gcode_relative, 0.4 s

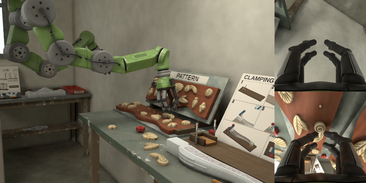R 645 -279 78, 5 -25 -97, 98 20 0, 14, tips 18 -13 147, 18 17 146, -18 14 147, -18 -17 146. L 586 299 205, 59 12 -80, -37 92 -13, 19, tips 19 17 147, 18 -18 147, -18 -18 147, -18 17 147. Base. Camera -111 -1268 371, 50 85 -17, 87 -50 2

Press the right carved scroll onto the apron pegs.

T1 G91 G1 X0.6 Y-2.2 Z-2.9 A-6.0 B-0.8 C0.0 S0.8
T1 M100 (thumb) 0.0 6.2 0.0
T1 M100 (index) 0.0 -4.4 0.2
T1 M100 (middle) 0.0 -5.6 0.1
T1 M100 (ring) 0.0 5.4 0.2
T2 G91 G1 X0.0 Y0.0 Z0.0 A0.0 B0.0 C0.0 S19.6
